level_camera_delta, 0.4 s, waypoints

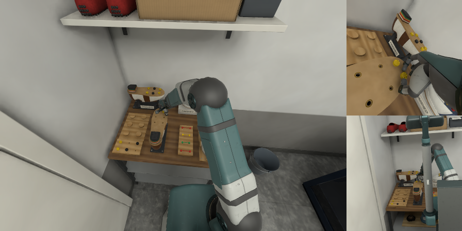R -64 685 601, 0 100 0, -37 -1 93, 10, tips 11 29 107, 25 65 108, 6 45 69. Base. Head 5 50. Camera 813, 0 77 64, 100 0 0

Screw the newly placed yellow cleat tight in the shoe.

R501500500500500500490t501513497i499485496m500500500 E500500
